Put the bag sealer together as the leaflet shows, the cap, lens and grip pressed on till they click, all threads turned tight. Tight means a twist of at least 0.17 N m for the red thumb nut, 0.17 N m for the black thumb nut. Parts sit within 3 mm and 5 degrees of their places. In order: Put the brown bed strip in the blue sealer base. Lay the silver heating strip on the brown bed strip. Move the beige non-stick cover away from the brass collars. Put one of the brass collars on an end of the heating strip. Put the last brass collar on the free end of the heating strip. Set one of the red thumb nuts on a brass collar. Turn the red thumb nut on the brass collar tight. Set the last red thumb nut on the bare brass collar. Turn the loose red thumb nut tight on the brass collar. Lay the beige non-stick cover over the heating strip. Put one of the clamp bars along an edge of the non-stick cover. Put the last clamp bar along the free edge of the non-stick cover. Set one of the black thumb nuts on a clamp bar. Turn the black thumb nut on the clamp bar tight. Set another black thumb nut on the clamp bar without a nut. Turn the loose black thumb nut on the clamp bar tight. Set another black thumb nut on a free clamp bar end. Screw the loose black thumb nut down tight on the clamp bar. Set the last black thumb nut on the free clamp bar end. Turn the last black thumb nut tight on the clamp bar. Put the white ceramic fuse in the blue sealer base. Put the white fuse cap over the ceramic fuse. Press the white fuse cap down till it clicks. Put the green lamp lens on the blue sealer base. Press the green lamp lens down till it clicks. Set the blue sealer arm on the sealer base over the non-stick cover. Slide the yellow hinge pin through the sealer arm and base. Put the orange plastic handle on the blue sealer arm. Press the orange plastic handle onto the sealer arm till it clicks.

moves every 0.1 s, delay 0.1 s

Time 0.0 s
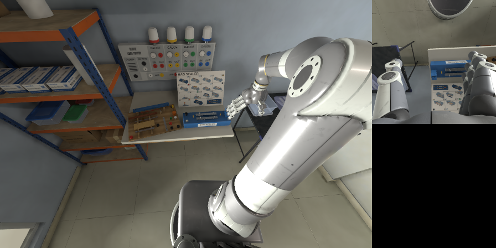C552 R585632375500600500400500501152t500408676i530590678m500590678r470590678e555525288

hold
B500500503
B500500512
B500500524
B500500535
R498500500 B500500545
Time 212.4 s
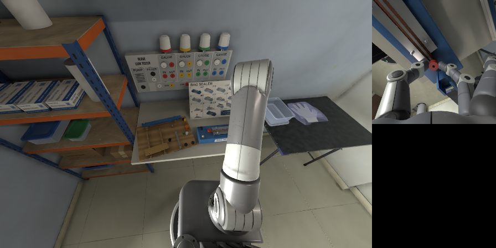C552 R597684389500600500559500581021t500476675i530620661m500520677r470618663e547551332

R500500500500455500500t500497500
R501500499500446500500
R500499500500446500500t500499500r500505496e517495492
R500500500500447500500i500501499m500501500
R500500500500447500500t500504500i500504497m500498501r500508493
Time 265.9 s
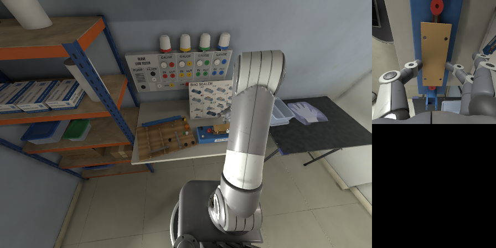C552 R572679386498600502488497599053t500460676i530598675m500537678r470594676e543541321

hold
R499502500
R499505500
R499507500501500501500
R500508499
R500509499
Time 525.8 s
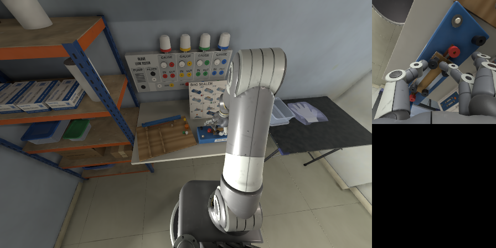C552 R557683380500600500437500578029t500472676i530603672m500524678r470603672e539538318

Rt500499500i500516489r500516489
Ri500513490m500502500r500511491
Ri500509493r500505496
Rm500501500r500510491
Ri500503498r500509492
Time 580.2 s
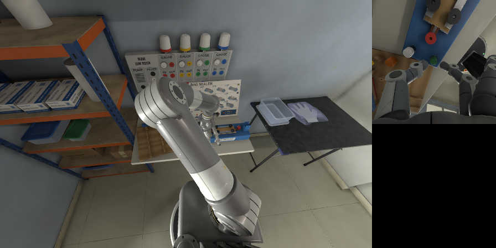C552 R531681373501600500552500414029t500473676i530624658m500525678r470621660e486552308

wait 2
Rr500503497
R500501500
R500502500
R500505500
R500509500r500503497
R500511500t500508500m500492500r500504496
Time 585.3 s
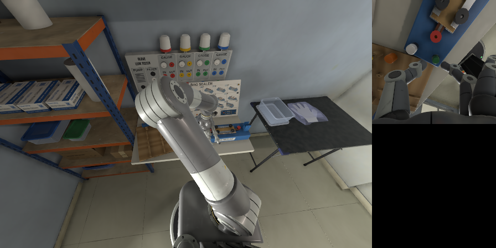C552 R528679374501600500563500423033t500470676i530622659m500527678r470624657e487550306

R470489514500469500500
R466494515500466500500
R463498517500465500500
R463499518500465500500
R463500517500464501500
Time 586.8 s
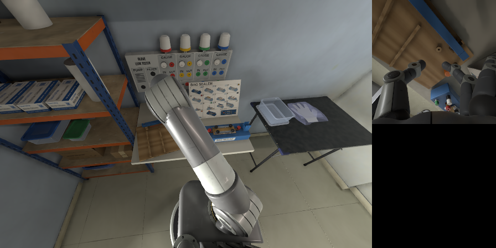C552 R467675402501600500539500592039t500468676i530622659m500530678r470624657e488560319

R467510516500464501500
R471513513501467501500
R476515511501472501500
R483514508501479500500
R490511505500486500500
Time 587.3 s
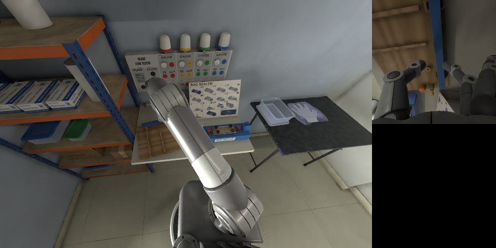C552 R451682410500600500478500598039t500468676i530622659m500530678r470624657e487572328

R494506503500492501500
hold
R500500500
R500500500501500500500
R500500500
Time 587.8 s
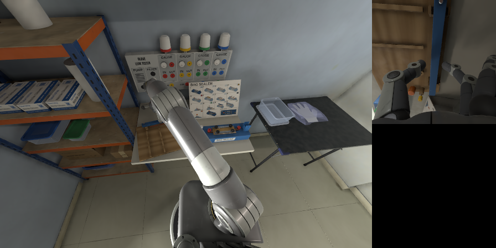C552 R449684411500600500468500595039t500468676i530622659m500530678r470624657e487574329

hold
R501501500
R501505501
R501510501499501500500
R501515502
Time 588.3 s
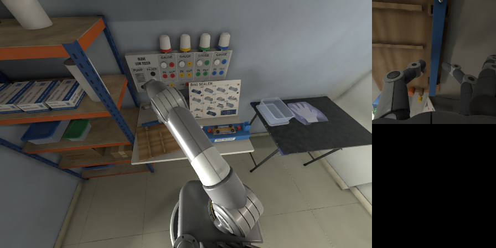C552 R449686411500600500469500595039t500468676i530622659m500530678r470624657e486575330

R501517503500501500500
R501516503
R501512501
R501508500
hold
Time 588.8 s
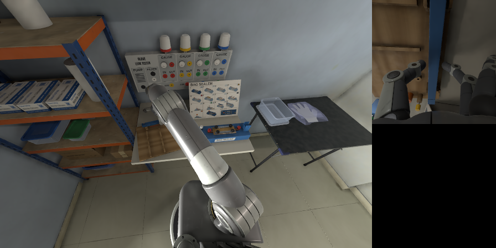C552 R450694412500600500469500595039t500468676i530622659m500530678r470624657e486580332

R500501500
hold
Rt500509500i500502498m500492500
Rt500504499m500495499
Rt500517495i500499500m500477492r500495504
Rt500506500i500503497m500496500r500501500
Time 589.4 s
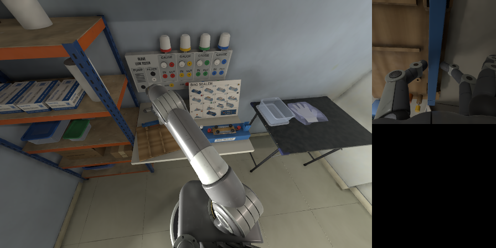C552 R449694412500600500469500595024t500474675i530621661m500521676r470623658e486580332

Rt500500501m500504502
Rt500512496i500504497m500482494r500499501
Rt500526488i500499500m500460479r500493506
Rt500535481i500495504m500449467
Ri500492506m500452469r500492506
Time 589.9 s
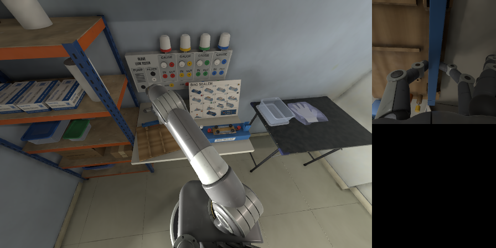C552 R450694412500600500469500595019t500477675i530619662m500520677r470619662e486580332

Rt500535481i500492506m500450468r500492506
Rt500535482i500492506r500492506
Ri500492505r500492505
Ri500492505m500449467r500492505
Rr500492505
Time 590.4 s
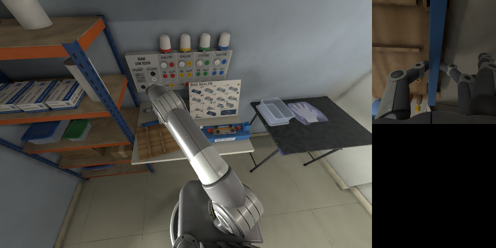C552 R449694412500600500469500595018t500478674i530606671m500520677r470607670e486580332

Ri500494503r500492505
R500497500
R500494500i500495502
R501487500i500495502
R502480499
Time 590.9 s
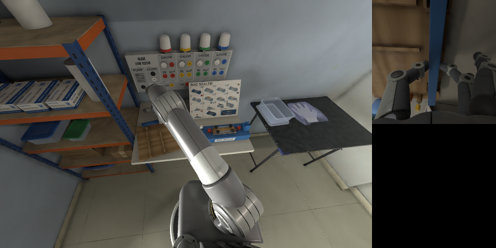C552 R450692412500600500469500595018t500478674i530598675m500520677r470599675e486578331

R506472498500501500500i500496502e502483492
R512468497e504479490
R520466496500501500500
R530468494500502500500
R538473492500502500500
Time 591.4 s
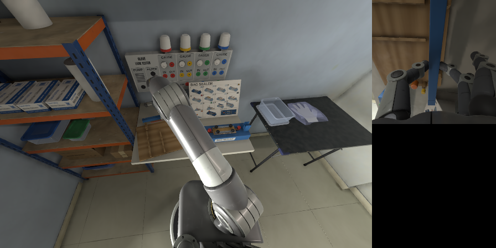C552 R459676410500600501471499596018t500478674i530594677m500520677r470599675e491565326

R543480490499502500500
R547487490499502500500
R550493490499502499500
R552496489499502499500
R552497488500503500500
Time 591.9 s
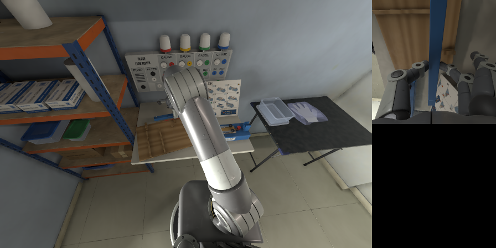C552 R485669405500600500475500597018t500478674i530594677m500520677r470599675e503551321

R552497488
R553497489499502499500
R552497490499503499500e517489495
R552497489
R552497488500502500500
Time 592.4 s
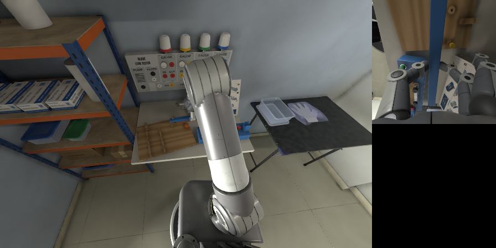C552 R514669398500600500479500598018t500478674i530594677m500520677r470599675e515542317

R553497489
R552497489499502499500
R551497489499503499500
R551497489500503500500
R552497488500502500500
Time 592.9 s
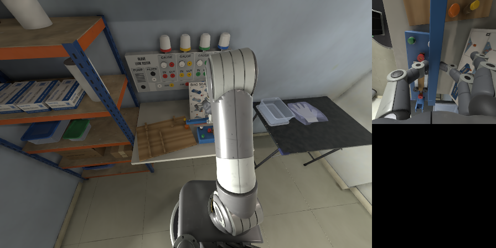C552 R544668392499600500484500599018t500478674i530594677m500520677r470599675e528538316

R552497489500502499500
R550499489500502499500
R544500491500502500500e514500503
R536501492
R525503494500501499500
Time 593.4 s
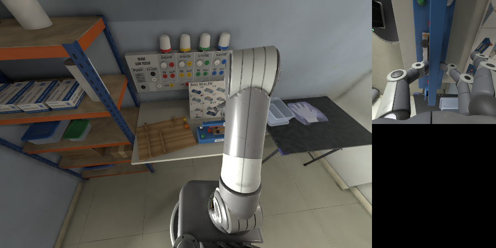C552 R569668387499600500487500599018t500478674i530594677m500520677r470599675e537538316

R514504497
R506502499
hold
hold
hold
R499501499
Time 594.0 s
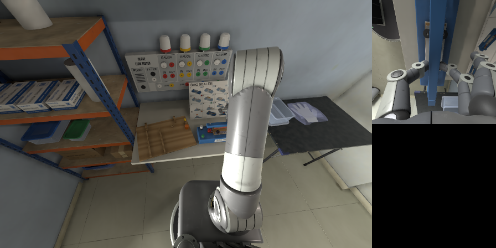C552 R573669386500600500488500599018t500478674i530594677m500520677r470599675e538538317

R499503499
R499505500501500501500
R500506500
R500506499
R500505499
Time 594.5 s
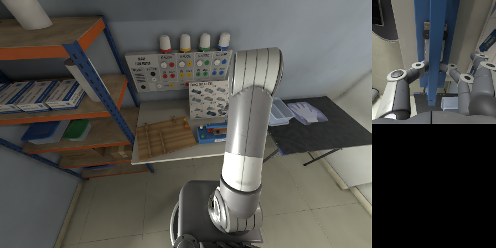C552 R573672386499600501488499599018t500478674i530594677m500520677r470599675e539539319

R500506500
R500507500
R500508500
R501507500
R502505500
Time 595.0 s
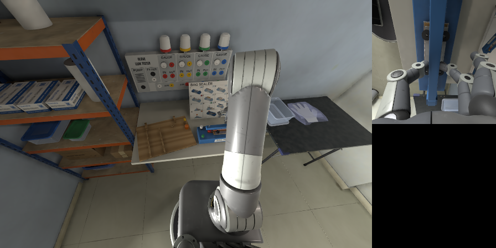C552 R573677386499600501488499599018t500478674i530594677m500520677r470599675e540541321

R502503500
R502501500
R502500500
hold
hold
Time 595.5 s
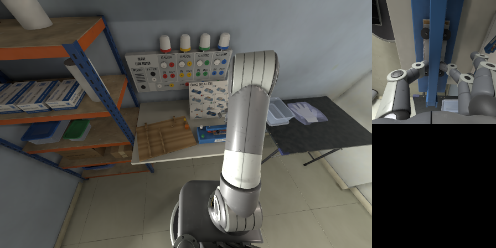C552 R574678386499600501488499599018t500478674i530594677m500520677r470599675e540542322

R500500500t500526488m500459477
Rt500509497m500484495
Rt500499500m500501500
Rt500498500m500502500
Rt500497500m500503500
Rt500497500m500503500
Rt500493500i500515492m500507500r500512492
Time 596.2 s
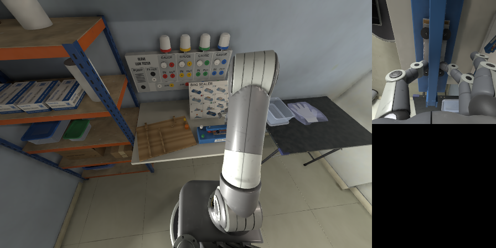C552 R574678386499600501488499599026t500474675i530594677m500524677r470599675e540542322

Rt500494501i500517491m500506501r500519488
Ri500517490r500519487
Ri500516489r500514490
Ri500513490
Ri500510492
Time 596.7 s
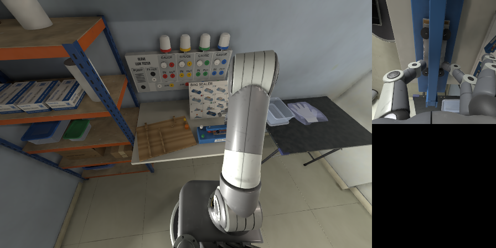C552 R574678386499600501488499599037t500469676i530620661m500529678r470619662e540542322

Rr500505496
Rt500499500i500504496r500505496
Ri500502498
R500499499
R500496499i500503497
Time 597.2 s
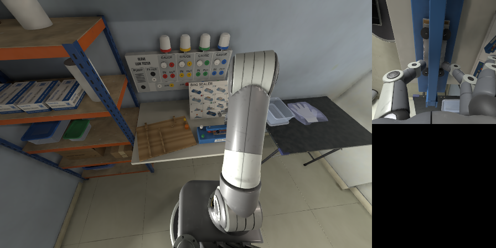C552 R574678386499600501488499599038t500468676i530622659m500529678r470623658e540542322

R500492500r500502498
R500485500
R500479500t500504500i500503498m500496500r500502498
R500474500t500504499i500502498m500493498r500501499
R499471501t500516495i500499501m500476491r500499501
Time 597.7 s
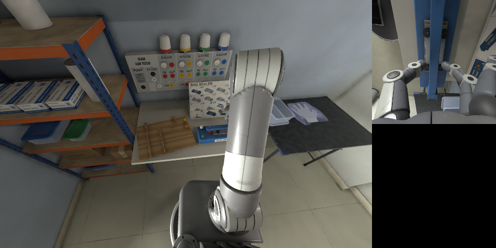C552 R574669386499600501488499599033t500470676i530623658m500526678r470622659e540538317

R495469502500500498500t500503500i500501499m500495499r500502498
R489468504500501497500t500513497i500496503m500483495r500499500
R479469507500501495500t500495503i500501499m500512505r500503497
R471473510500501493500t500495502i500505496r500505496
R462480514500502491500i500505496r500506495
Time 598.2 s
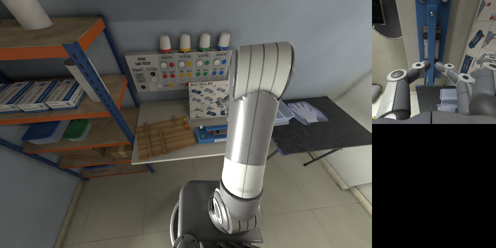C552 R565652389507600502489499599020t500476675i530621660m500520677r470620661e533532308

R456486516500502490500i500503497r500505496
R452493518500501490500i500501499e467507503
R450499518500501490500e464512507
R449501518501502490500
R449501519501502490500
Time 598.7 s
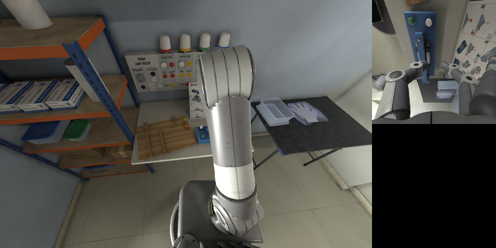C552 R539648399526597502493499600029t500473676i530624657m500525678r470623658e516536309

R450501518500502490500
R451504518500501490500
R453509518500501490500
R456516516500502490500
R459524515501502490500
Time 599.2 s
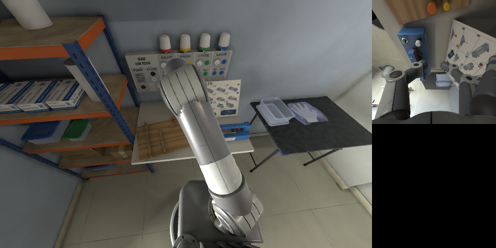C552 R513652409545590501497500600029t500473676i530625657m500525678r470623658e495552317

R463531514501501491500
R470534511500501492500
R477535509500501494500
R485534506500500496500
R491532503500500498500
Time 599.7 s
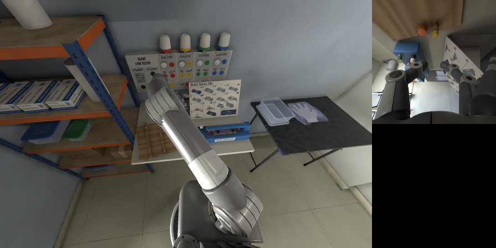C552 R498670414557582500499501600029t500473676i530625657m500525678r470623658e482575326

R496527501
R499522500501499500500
R501516500
R501510500
R500504500
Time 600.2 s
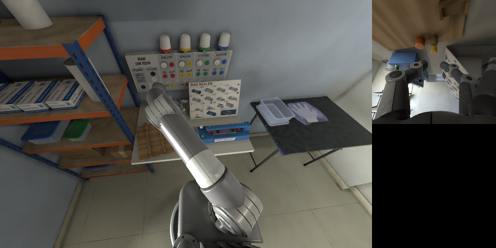C552 R496681415558582501499500600029t500473676i530625657m500525678r470623658e480582328

hold
hold
hold
R501503500
R501507500
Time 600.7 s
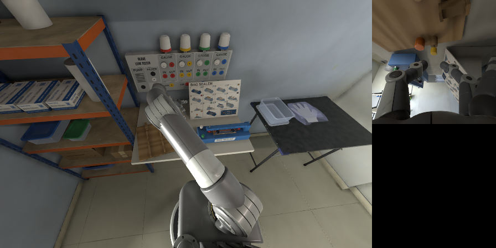C552 R496682414558582501499500600029t500473676i530625657m500525678r470623658e480582328

R500513500
R500516500
R501516500
R501514500500500501500
R500510499
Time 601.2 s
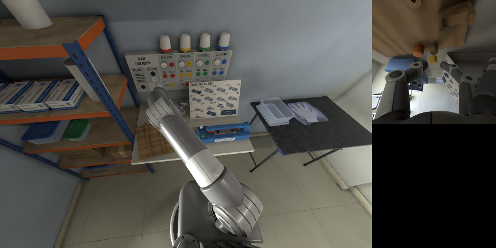C552 R497690414557582501499500600029t500473676i530625657m500525678r470623658e480586330

R500505499
hold
R500500500
hold
R500500500t500508500m500491500
Rt500502500m500496499r500501499
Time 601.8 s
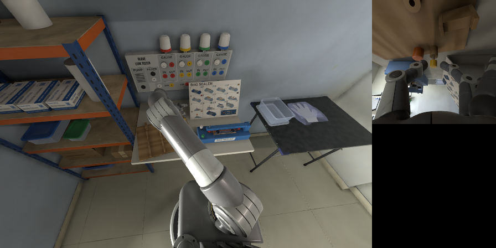C552 R497691414557582501499500600027t500474676i530625657m500524678r470623658e480587330

Rt500509497i500496504m500487495r500499501
Rt500505500i500500499m500495500r500502498
Ri500501499m500498501
Rt500502499i500501499m500497499r500502498
Rt500508496i500495504m500485493r500498502
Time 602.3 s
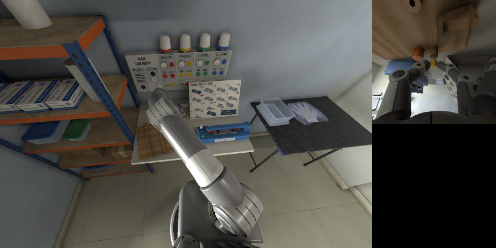C552 R496691414557582501499500600014t500480676i530624657m500518678r470622659e480586330

Rt500515493i500493506m500475487r500494505
Ri500492506r500492507
Rt500516494i500492506m500476489r500491507
R500500500i500492506r500493505
Ri500492505
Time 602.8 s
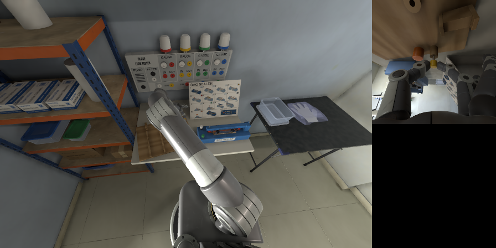C552 R497691414557582501499500600011t500481675i530613666m500515676r470612668e480587330

Ri500492505r500497502
Ri500492505m500475489r500497502
Ri500492505r500496502
R500498500i500492504
R500494500i500493504r500497502
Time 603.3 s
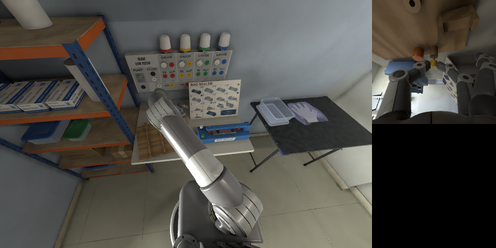C552 R496691414557582501499500600011t500481675i530601673m500515676r470605671e480586330

R500488500i500494503r500495503
R500482500
R501476499r500498501e499488494
R502471498500501501500
R505468494500503503500i500499500r500499500
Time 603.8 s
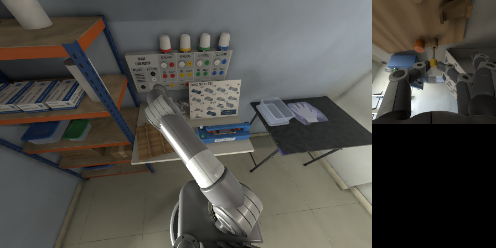C552 R497680414556583501499500600010t500481675i530595676m500515676r470602674e480580327

R509465489500506506500
R514464483500509510500
R519463477500512513500r500497501
R525466474502515515500
R531473473503516516500r500496502
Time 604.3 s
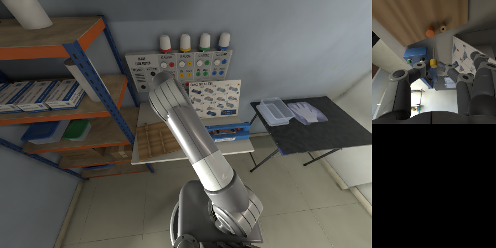C552 R505661404538592494518499598010t500481675i530594676m500515676r470598675e493556319

R538481474503516516500
R544489475504516516500
R547495477506516515500
R549498477507516515500
R550499476507515515500
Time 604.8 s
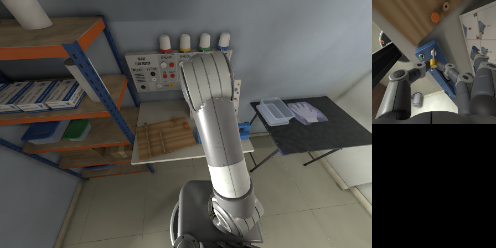C552 R528656390506600497547500588010t500481675i530594676m500515676r470596676e516536308

R551500476508515514500
R551500477510516513500e534483477
R550500477511516513500
R550500478511515512500
R551500479511515511500
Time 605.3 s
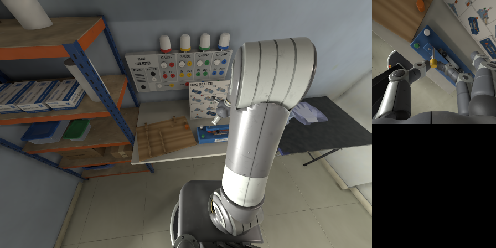C552 R556656378482597518571500570010t500481675i530594676m500515676r470596676e536527296

R551500480512516510500
R551501480513516510500
R550501481514515509500
R550502482515516508500
R548506484515516507500
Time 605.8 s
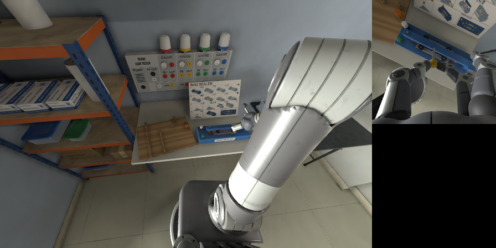C552 R584656368475584549589500545010t500481675i530594676m500515676r470596676e550525291

R546512487515515506500
R545518493515515505500e532519531
R542524499515515504500
R536529502514513503500
R528531502512511502500
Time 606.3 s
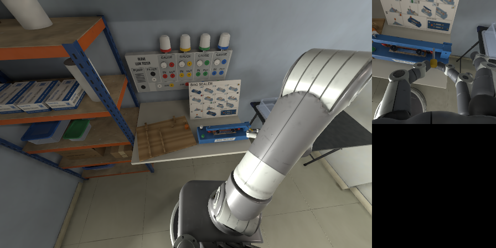C552 R609666365485564575598501519010t500481675i530594676m500515676r470596676e570537307

R519530502508508501500
R509526502504504500500
R502520502502502500500
R499513501
R499507500
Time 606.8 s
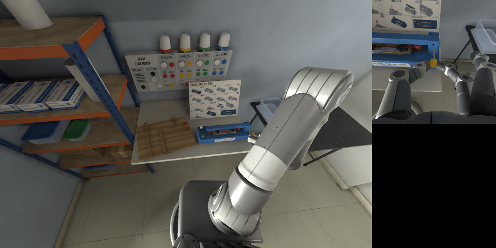C552 R614679366491557581599501511010t500481675i530594676m500515676r470596676e581549317

hold
hold
R499500500
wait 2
R499500502502500500500t500517493m500472486r500499500
R498501505503500500500t500519492m500470484
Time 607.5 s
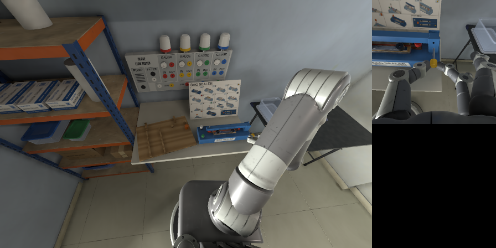C552 R614680366491557582599500511010t500481675i530594676m500515676r470596676e582550317

R498501506504501500500t500520491m500469483
R498500505504501500500
R499500502
R500500501501500500500
hold
